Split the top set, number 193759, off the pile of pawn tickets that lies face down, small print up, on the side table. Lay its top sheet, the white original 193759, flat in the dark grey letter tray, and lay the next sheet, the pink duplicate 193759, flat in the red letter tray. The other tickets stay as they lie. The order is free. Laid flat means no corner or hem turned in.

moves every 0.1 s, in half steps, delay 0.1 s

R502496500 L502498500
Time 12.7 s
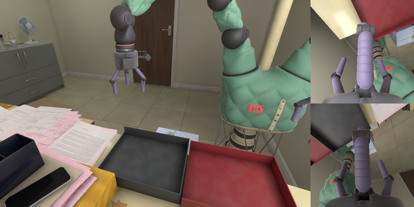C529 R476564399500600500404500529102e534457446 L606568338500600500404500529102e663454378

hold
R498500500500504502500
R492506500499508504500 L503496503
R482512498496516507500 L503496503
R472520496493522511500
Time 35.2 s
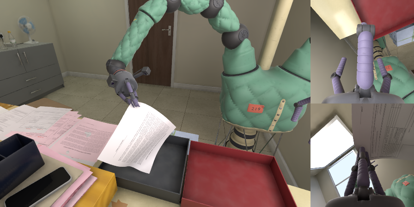C529 R485566368541527413489596525007e516486448 L606569338500600500404500529102e663454378

R445562588519500508500
R457572581519500508500
R470584569519502508500
R492598555518504510500
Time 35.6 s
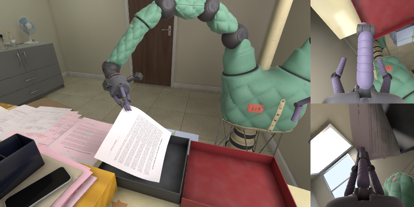C529 R476577382540538417484592534007e512493453 L606568338500600500404500529102e663454378

R505608542519504508500
R512610527517504508500
R511606513515502507500
R508594502513502507500
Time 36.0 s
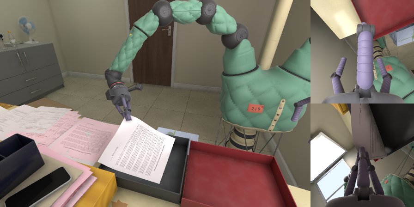C529 R475594389537548420481588544007e510500455 L606568338500600500404500529102e663454378

R505578497511502507500
R503552497
hold
hold
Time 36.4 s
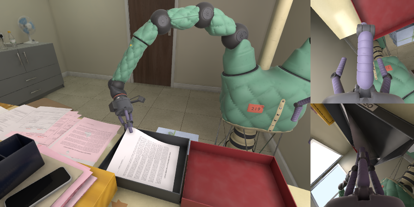C529 R476608389534553423478584549007e509508453 L606569338500600500404500529102e663454378

R502498500502500500500
hold
hold
hold
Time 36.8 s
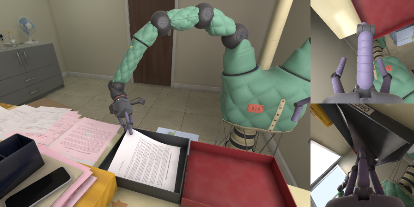C529 R476609389534554423478584550007e509508453 L606568338500600500404500529102e663454378

R504496501500500500522
hold
hold
hold
hold
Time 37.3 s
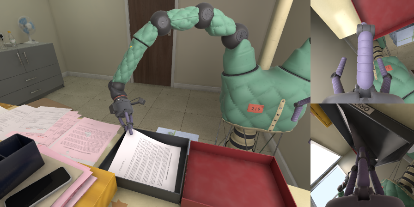C529 R476609389534555423478584550012e509508453 L606568338500600500404500529102e663454378

hold
hold
hold
R498486500500500500514
R491472496
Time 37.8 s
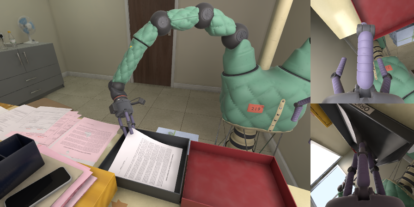C529 R476609389534555423478584550029e509508453 L606568338500600500404500529102e663454378

R485460495500500502540
R484458498500500502540
R486460507500500500540
R488464518500500500538
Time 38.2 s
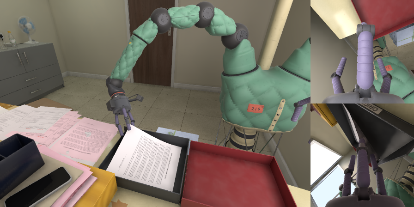C529 R473604388534555423478584550058e509506453 L606568338500600500404500529102e663454378

R489466532500504500500
R489466549500512500500
R488468561498522500500
R488472571496534499500e520462550
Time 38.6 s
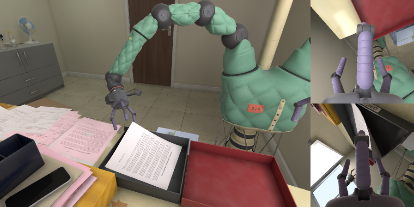C529 R471599393531555422480584551087e509502455 L606569338500600500404500529102e663454378

R490480572494542499494e525466551
R489490567492546498500
R491498557490548500491
R490506553488548499500
